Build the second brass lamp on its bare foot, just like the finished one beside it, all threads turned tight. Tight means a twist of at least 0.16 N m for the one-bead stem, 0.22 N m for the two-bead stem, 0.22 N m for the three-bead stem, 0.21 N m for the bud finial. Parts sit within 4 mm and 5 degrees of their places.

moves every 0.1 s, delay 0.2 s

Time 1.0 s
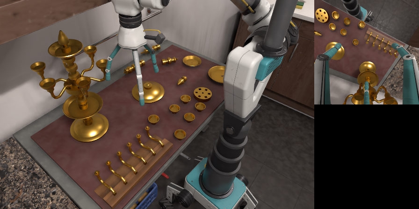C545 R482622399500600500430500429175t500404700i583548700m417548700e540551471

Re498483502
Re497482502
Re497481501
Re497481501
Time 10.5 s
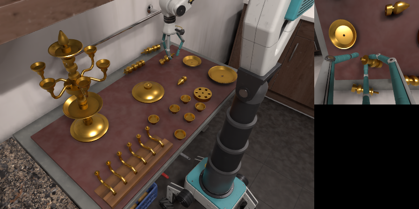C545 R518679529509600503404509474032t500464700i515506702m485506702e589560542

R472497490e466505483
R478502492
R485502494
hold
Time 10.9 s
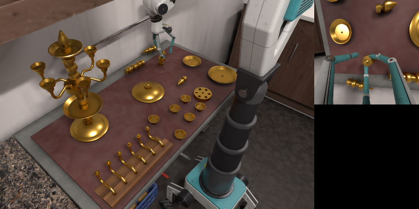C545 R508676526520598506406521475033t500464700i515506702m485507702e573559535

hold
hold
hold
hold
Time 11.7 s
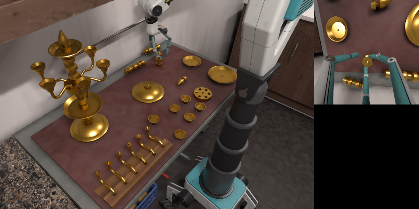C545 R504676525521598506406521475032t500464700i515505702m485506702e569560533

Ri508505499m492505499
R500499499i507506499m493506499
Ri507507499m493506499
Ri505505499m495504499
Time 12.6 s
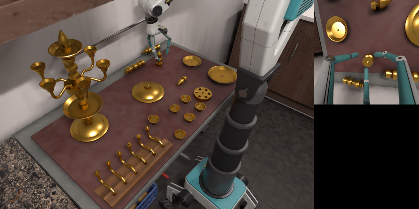C545 R504677525521598506406521475058t500464700i531517700m469518700e569561533

R500501499499500503500
R499503498498500507500
R500506498497500511500
R501509498496500513500
R502511499496500513500
R502512499497500512500
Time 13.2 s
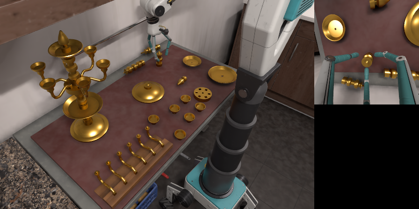C545 R503678525513599504404514474058t500464700i531518700m469518700e575561536

R501508499498500508500
R500504499499500505500
R499500498
R500499498
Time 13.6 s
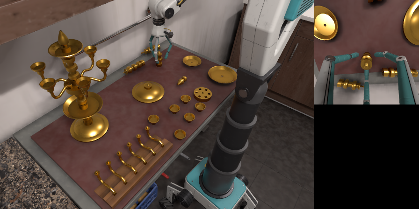C545 R503682525502600500403502474058t500464700i531518700m469518700e581564539

hold
hold
hold
Rt500503500i497499500m503498500
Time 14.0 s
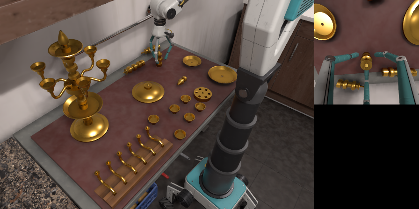C545 R503682525500600500403500474058t500464700i531518700m469518700e582564539

Rt500509500i492496500m508496500
Rt500512500i489494500m511494500
Rt500511500i490494500m510494500
Rt500508498i490494497m510494497
Rt500517494i480488492m521488492
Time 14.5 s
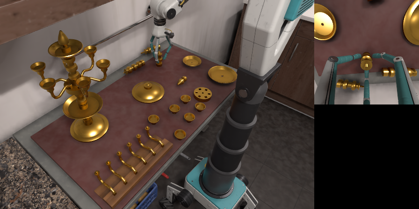C545 R503682525500600500403500474038t500475700i522513700m478513700e582564539

R500497498t500526490i469482486m532481485
R499486496500497500500m532481486
R498472493500492500500t500526491i467480485m534479484e500483501
R496462484500479500500t500527490i465479483m536478482
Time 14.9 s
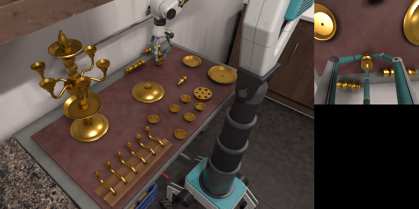C545 R503682525500600500403500474032t500478698i519512699m480512699e582564539

R494458474501466500500
R492462465500456500500m536478483
R491467460500451500500e487481494
R490472457500449500500e483484492
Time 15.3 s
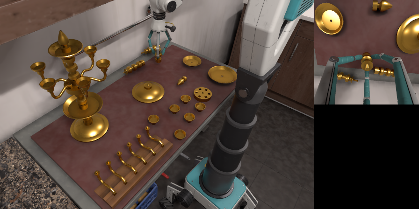C545 R502671520500600500413500451032t500479698i519512699m481512699e582558539

R490476454500448500500e480485490
R489479452500448500500e479488489
R489483450500448500500e476491487
R488486450500449500500e475494486
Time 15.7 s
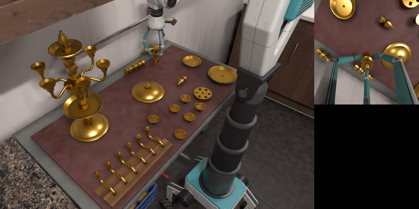C545 R498662504500600500461500408032t500479698i519512699m481512699e575551536

R489489449500449500500e474497485
R489492450500448500500e474498484
R489494452500448500500e475500484
R490498455500448500500e475501483
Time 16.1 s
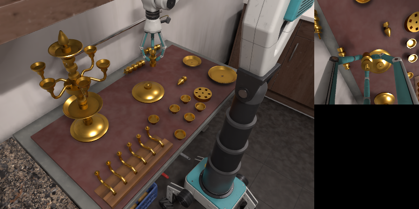C545 R494659490500600500510500401032t500479698i519512699m481512699e569549532

R490500458500449500500e476503483
R492504462500450500500e477505483
R493507466499453500500e479507484
R495513474499463500500
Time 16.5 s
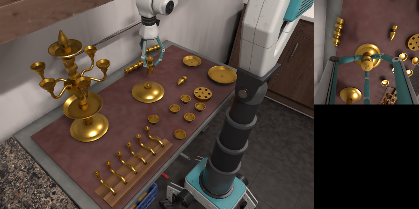C545 R491659474500600500569500428032t500479698i519512699m481512699e558550525

R496516482499474500500
R498513490500486501500
hold
hold
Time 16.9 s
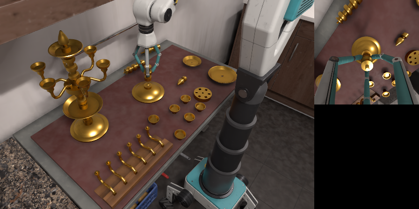C545 R489664468501600499590499456032t500479698i519512699m481512699e553553521

hold
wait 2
Rt500526491i464479483m536477482
hold
hold
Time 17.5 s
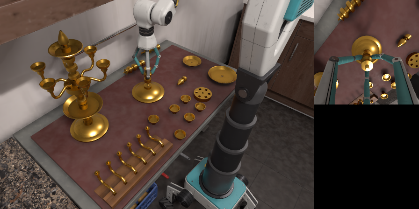C545 R489665467500600499591500458032t500479698i519512699m481512699e553553521

R500499499500500499500
R500502498500499498500
R500504498500499497500
R500504497
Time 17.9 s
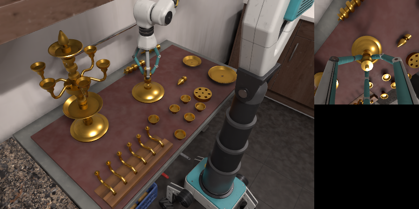C545 R489665467500600499591499458032t500478698i519512699m481512699e553554521

R499503498501500499500
R500503498
R500504499
R500504499
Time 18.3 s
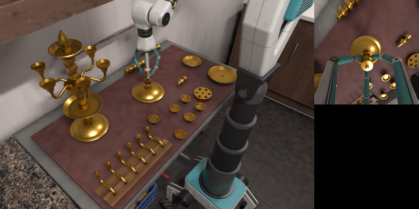C545 R489666467503600499591497459032t500478698i519512699m481512699e552555520

R500504498
R500504498
R501504498
hold
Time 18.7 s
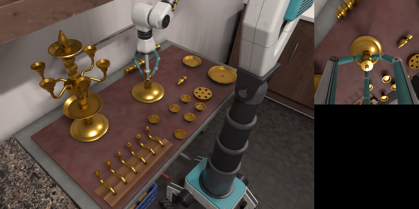C545 R489669467503600500591498458032t500478698i519512699m481512699e551556520

R500498498
hold
hold
hold
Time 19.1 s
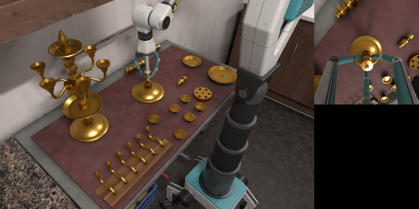C545 R489669467503600500591498458032t500478698i519512699m481512699e551557520

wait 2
R500498498500504500500
R500498498500523501500t500522493i469482486m532481486
R501498498501545501500t500519495i472484488m528482488
R501498498501562502500t500517495i474486489m526483489e504505504
R501498498501570502500t500516496i475487490m524484490
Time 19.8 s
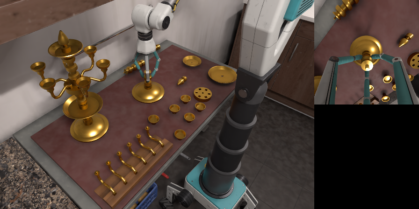C545 R489669467502600500588498453032t500478698i520511699m481512699e551557520

R500498498501572501500t500515496i477488491m522485491
R500498498500573501500i478489492m521486492e503508503
R500498498500573500500t500514496i479490492m520487492
R500498498500573500500i480490493m519488493
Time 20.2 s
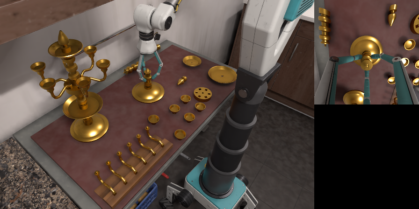C545 R489669467500600500525500403033t500477699i520511699m481512699e553560522

R500498498500573500500t500513497i480491493
R500498498500573500500i481491493m518488493e503509502
R500498498500573500500
R500498498500573500500
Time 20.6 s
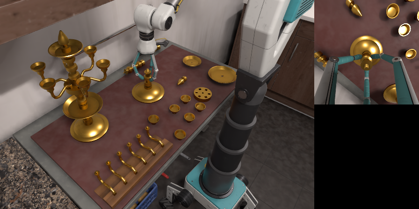C545 R489669467500600500446500416033t500477699i520511699m480512699e554563523

R500499499500573500500t500513497i482492494e505511503
R500498499500573500500i483492494m517490493
R500498499500573500500t500512497m517490494e505510503
R500498498500573500500i484492495
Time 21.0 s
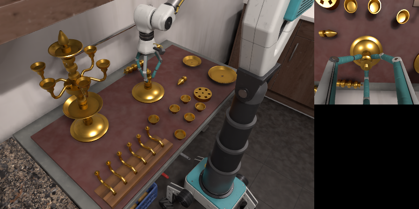C545 R489669467500600500401500483033t500477699i519511699m480511699e555566523

R500498499500572500500e504511502
R500498498500572500500t500511497i485492495m516490494
R500498498500573500500
R501498498500573500500i485493495e504513501
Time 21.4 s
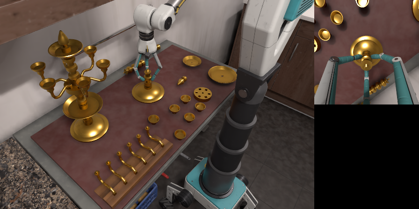C545 R489669467500600500415500552033t500477699i519511699m480512699e556569524

R500498498500573500500
R500498498501569500500
R500498498501550500500
R500498498500528500500i484491494
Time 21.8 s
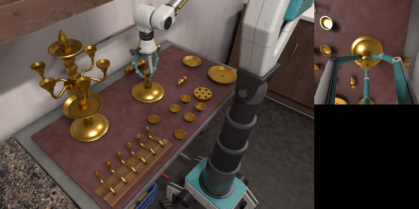C545 R489669467500600500490501599033t500477699i520512699m480512699e558575524

hold
R500498498500503500500
hold
hold
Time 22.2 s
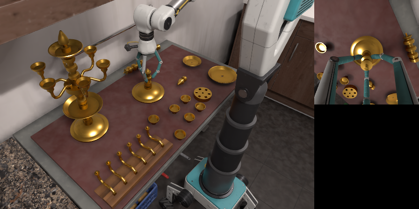C545 R489669467500600500524500597033t500477699i520512699m480512699e559577524

Rt500511497m517489494
R500499498t500506498i492496497m509494497
Rt500499500i500500501m500500501e499496500
Ri501500500m499500500
Rt500498500i501500500m499500500
R500499499500487500500t500498500i501501499m499500499
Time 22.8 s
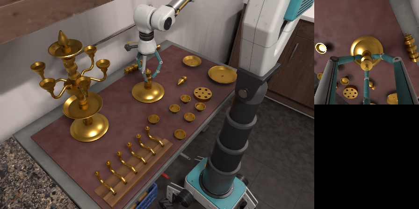C545 R489669467500600500524500597036t500476699i521512699m479513700e558576524

R500499499500464500500t500497500i502501500m498501500
R500499499500443500500t500497500i503502500m497502500
R500499498500430500500i502501500e495486499
R500499498500426500500t500498500i502501500m498501500
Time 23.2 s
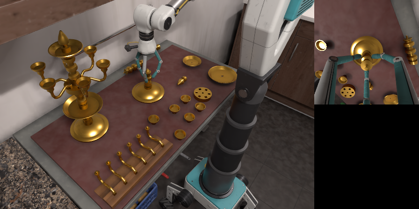C545 R489669467500600500503500600041t500473699i523513699m477514699e558574524

R500499499500424500500
R501500499500424500500i502501500e496485499
R500499499500424500500
R500499499500424500500t500499500
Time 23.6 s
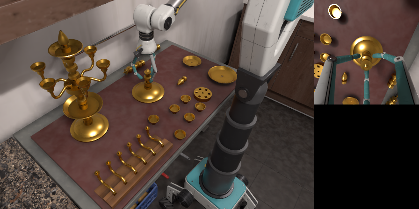C545 R489669467500600500428500570046t500471699i525515699m475515699e556570523

R500499498500424500500e497488499
R500499499500424500500
R501499499500424500500e496486498
R500499499500424500500
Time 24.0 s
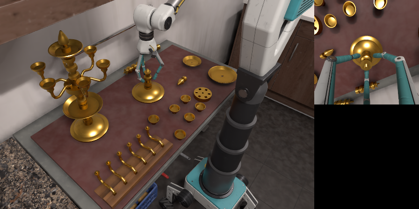C545 R489669467500600500400500491047t500470699i526515699m475515699e555565523

R500499498500424500500
R500499498500424500500e496490497
R500499498500424501500
R500499499500424501500
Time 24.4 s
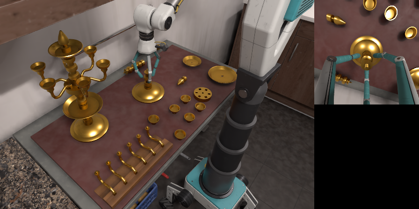C545 R489669467500600499442500419047t500470699i526515699m475515699e554562522

R500500499500424500500e499491499
R500499499501424500500
R500499499501424500500
R500499498500424500500e497492498
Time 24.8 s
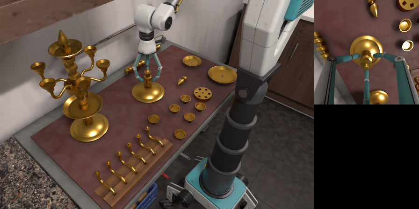C545 R489669467500600499523499403047t500470699i526515699m475515699e553559521

R500499498500424500500
R500499498500424500500
R500499498500424500500e498493498
R500499499500424500500
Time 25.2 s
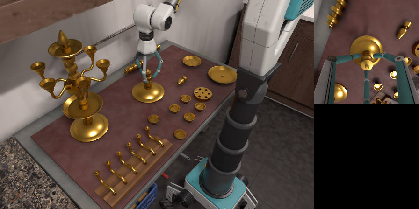C545 R489669467500600500583500445047t500470699i526515699m475515699e552557521

R500499499500424500500
R500500499500437500500e498494500
R500499499500460500500
hold
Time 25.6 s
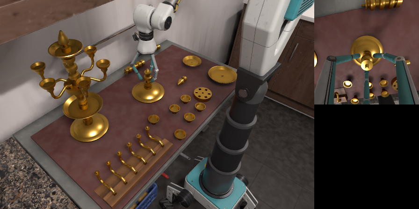C545 R489669467500600500596500527047t500470699i526515699m475515699e551555520

hold
hold
hold
Rt500502500i499499500m502499500
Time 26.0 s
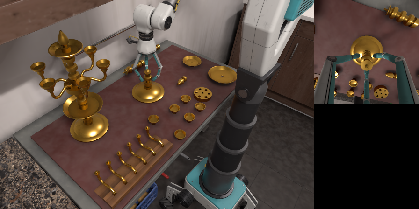C545 R489669467500600500581500559047t500470699i526515699m475515699e551553519

Rt500504500i497498500m504497500
hold
R501499498500504500500t500504500i497498500m504497500
R500499498500523500500t500504501i497498501m499500500
R500500498500546500500i497498501m499500500
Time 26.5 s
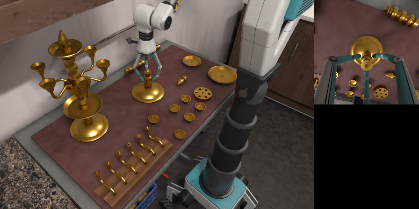C545 R489669467500600500581500558040t500474699i523513699m478513700e551553519

R500500499500564500500t500505498i493496498m508495497e503506503
R500500499500573500500t500513495i482490493m521488493
R501499499501575500500t500520492i474486489m528484489
R500498498501576500500t500511497i484493495m516490495e502506502
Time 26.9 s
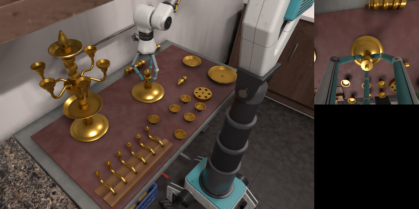C545 R489670467500600499599500513035t500477699i521511699m479512699e551555520

R500498498501576500500
R500498498500576500500
R500498498500576500500t500511497m516490495e502507502
R500498498500575500500
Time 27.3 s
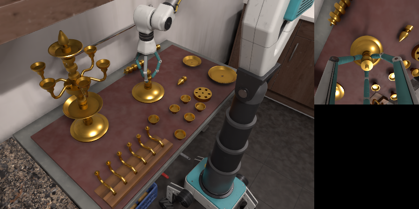C545 R489670467500600500567500426033t500478698i521510699m480511699e552558521

R500498498500575500500
R500498498500576500500i483493494m516489494e505508504
R500498498500576500500t500513496i481493494m517489494
R500498498500576500500t500514496m518488494
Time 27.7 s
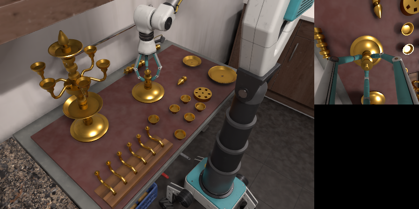C545 R489670467500600500489500401033t500478698i521510699m480511699e554561522

R500498498500576500500i480492493m518488493e504510503
R500498498500576500500m519488493
R499498498500576500500
R499498498500575500500e502510501
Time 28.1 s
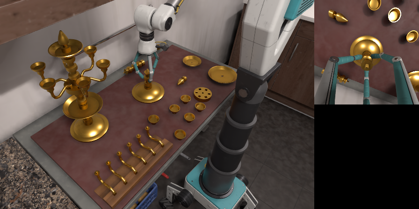C545 R489670467500600500424500435033t500478698i521510699m480511699e555563523

R499498498500575500500
R499498498500576500500
R499498498500576500500e506512503
R500498499500576500500
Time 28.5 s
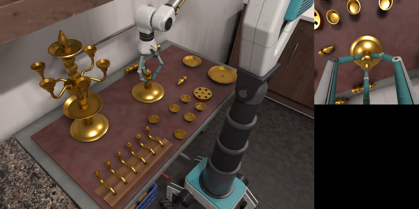C545 R489670467500600500401500514033t500477699i520510699m480510699e555567523

R499498499500576500500
R500498499500576500500e505513502
R499498499500576500500
R500498499500572500500
